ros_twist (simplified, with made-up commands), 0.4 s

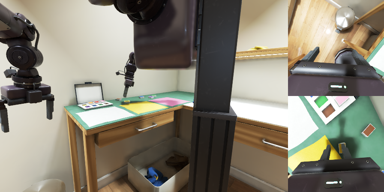R 463 -324 867, 20 15 -97, 60 -80 0, 36. L 433 279 872, 18 0 -98, 0 -100 0, 110. Base. Camera -93 490 1031, 43 -89 -17, -90 -44 0

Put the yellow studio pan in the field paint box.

right_twist: {linear: {x: -0.007, y: -0.080, z: -0.025}, angular: {x: 0.01, y: -0.02, z: 0.05}}
right_gripper: {position: 0.036}
left_twist: {linear: {x: 0.001, y: 0.000, z: 0.000}, angular: {x: 0.00, y: 0.00, z: 0.00}}
left_gripper: {position: 0.110}
cmd_vel: {linear: {x: 0.000, y: 0.000}, angular: {z: 0.000}}
